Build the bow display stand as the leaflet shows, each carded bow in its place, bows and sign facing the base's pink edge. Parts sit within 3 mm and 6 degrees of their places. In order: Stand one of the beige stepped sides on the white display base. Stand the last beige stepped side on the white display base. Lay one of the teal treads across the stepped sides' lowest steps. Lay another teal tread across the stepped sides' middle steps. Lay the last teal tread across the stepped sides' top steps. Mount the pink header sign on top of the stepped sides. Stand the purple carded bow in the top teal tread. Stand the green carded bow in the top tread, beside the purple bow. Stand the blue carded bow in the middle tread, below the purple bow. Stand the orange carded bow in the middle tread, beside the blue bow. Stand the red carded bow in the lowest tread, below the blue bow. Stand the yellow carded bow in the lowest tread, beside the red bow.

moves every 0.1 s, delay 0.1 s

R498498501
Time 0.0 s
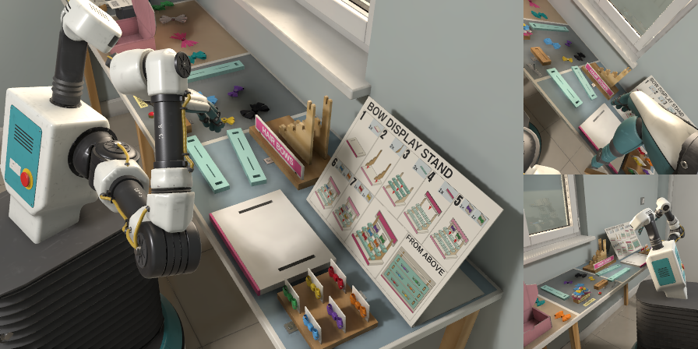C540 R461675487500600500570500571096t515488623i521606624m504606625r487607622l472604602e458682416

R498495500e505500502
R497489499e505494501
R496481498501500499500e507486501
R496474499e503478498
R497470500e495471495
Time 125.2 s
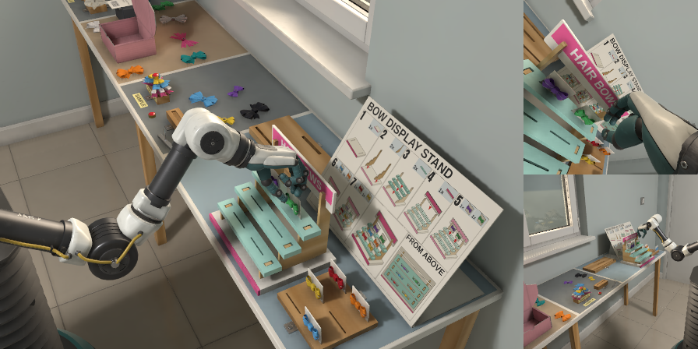C540 R513695462536591480585477547012t515533625i523560625m506561625r490540566l479539560e424711439

R507517451501500502500
R506517451
R506517452500501501500
R506517452
R507517452501501501500
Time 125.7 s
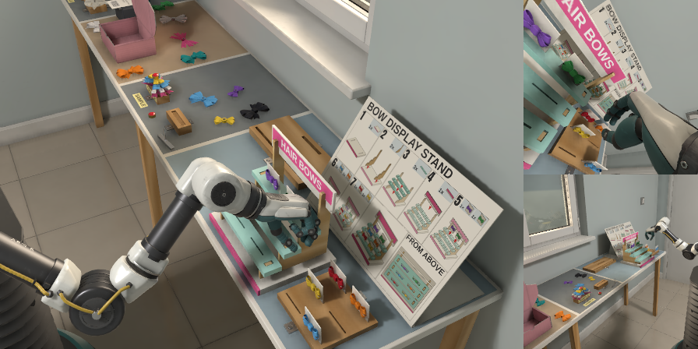C540 R518705437533592481586479547012t515533625i523560625m506561625r490540566l479539560e424713408

R507517453
R506518459500500501500
R505520467500500501500
R503520481
R501516493
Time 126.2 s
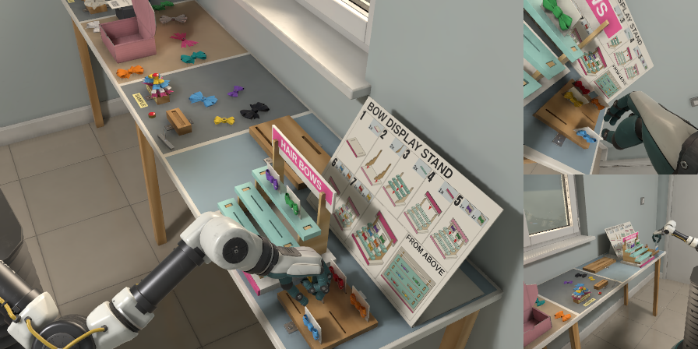C540 R522716414531593481587480546012t515533625i523560625m506561625r490540566l479539560e419706382

R499509499
hold
hold
R499498500
hold
hold
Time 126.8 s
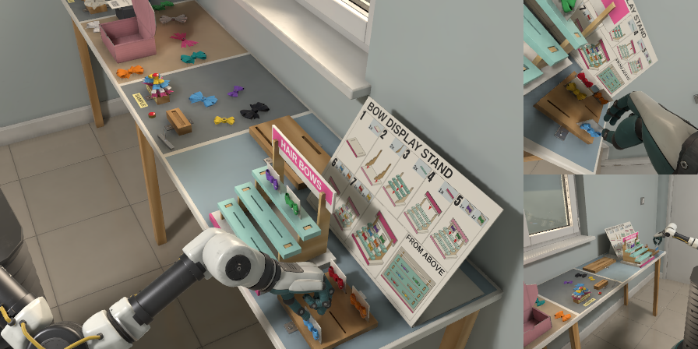C540 R523721412531593481587480546012t515533625i523560625m506561625r490540566l479539560e417706381

hold
R499504500
R500511501
R500513501
R500509501t500506500i500496500m500495500
R499505500
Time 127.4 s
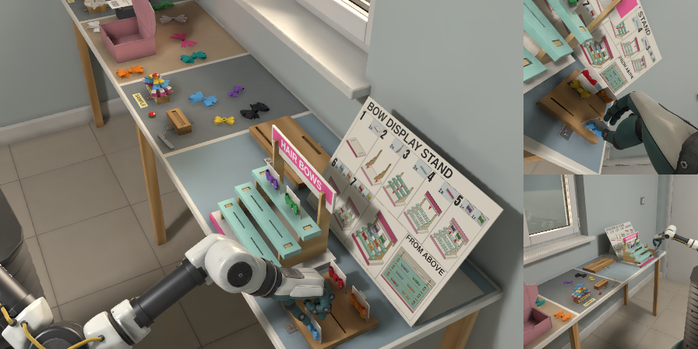C540 R523726413531593481587480546012t515533625i523560625m506560625r490540566l479539560e416708382

R499502500t500506500i500496500m500494500
R499500501t500505500i500496500m500494500
R499499501t500505500i500496500m500495500
Rt500501499i500495500m500499499
Rt501505498i500500499m500497498
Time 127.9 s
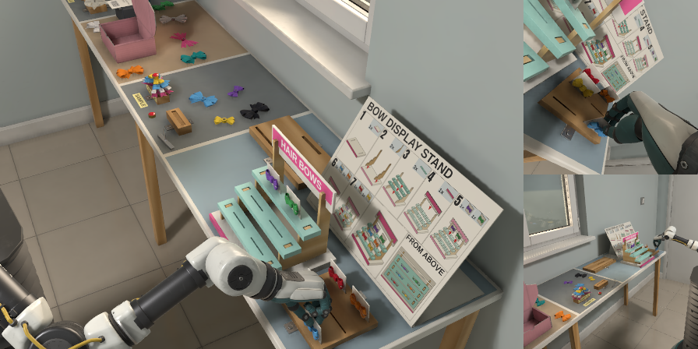C540 R524727413531593481587480546000t515539625i524554625m507553626r490540566l479539560e416709383

Rt501509497i499499499m499495498r500500498l500500498
Rt501514496i499497498m499493497r500500497l501500497
hold
Ri499495498r500500497l501501497
R498496500m499492496r500500497
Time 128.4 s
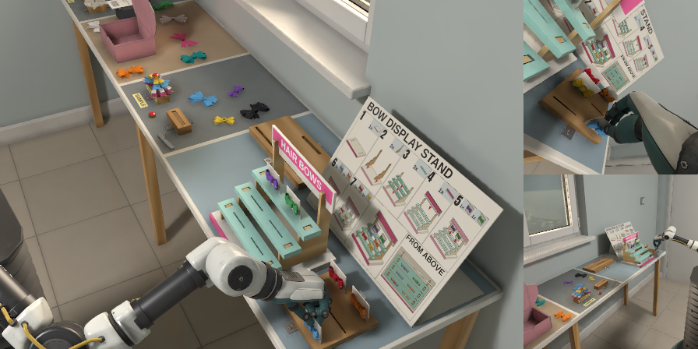C540 R524727413531593481587480546000t515541625i523554625m506554626r490540563l479539557e416709383

R498489500l500500498
R497480499r500500497l500500498
R497475499
R497477499r500501497l500501498
R498486500
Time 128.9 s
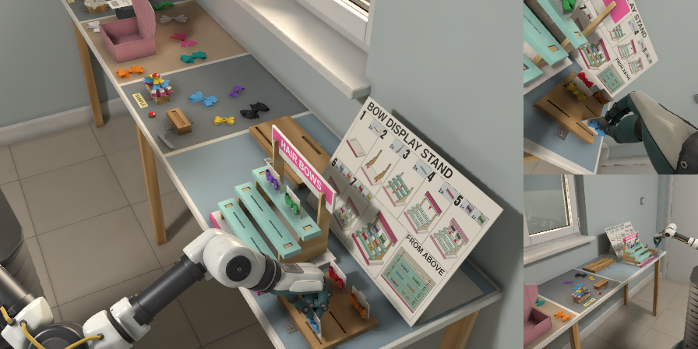C540 R523720413531593481587480546000t515541625i523554625m506553626r491540559l479540554e417706381

R498493500
Rr499501498l500501498
hold
hold
R495493508
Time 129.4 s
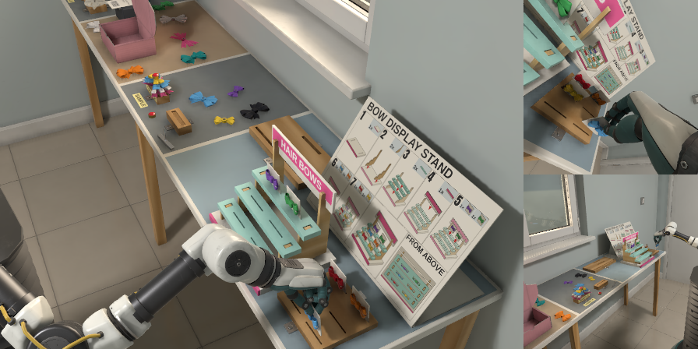C540 R523718412531593481587480546000t515541625i523554625m506553626r490542556l478541551e418705381

R490487518
R485480529500501499500
R481475536500501498500
R479471542500500498500
R478471543
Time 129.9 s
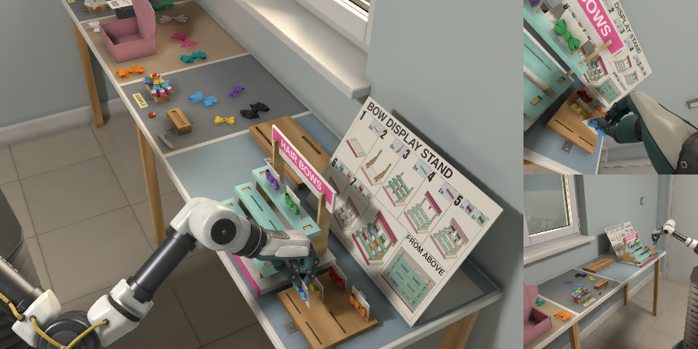C540 R516710425533593481587478545000t515541625i523554625m506553626r490542556l478541551e419709388

R478473545499500498500
R477476547
R476482548500500498500
R475487550500500498500
R474493550
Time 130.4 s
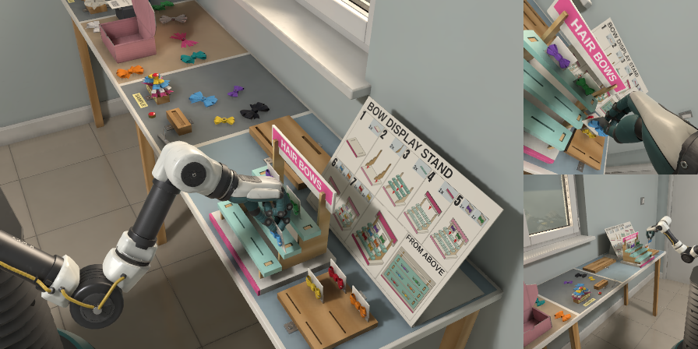C540 R505698449536591481586476545000t515541625i523554625m506553626r490542556l478541551e421717418

R475498550499500499500
R475504550499500498500
R476507549
R479508545500500498500
R484507537
